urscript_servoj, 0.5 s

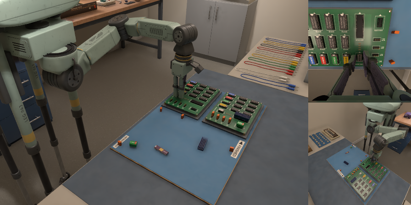R joints -88 103 78 109 73 97 -13, 614 240 54, 0 0 -100, -17 -99 0, 19. Torso joints 591. Base. Camera 877 -584 585, -35 75 -56, 90 43 1
servoj([-1.5379, 1.8039, 1.3630, 1.8939, 1.2812, 1.6864, -0.2316])
rq_move(214)
set_torso([0.591])
set_base([0.000, 0.000, 0.0000])

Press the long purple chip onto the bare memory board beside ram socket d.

servoj([-1.4783, 1.8149, 1.2885, 1.9010, 1.2425, 1.7459, 0.0333])
rq_move(197)
set_base([0.000, 0.000, 0.0003])
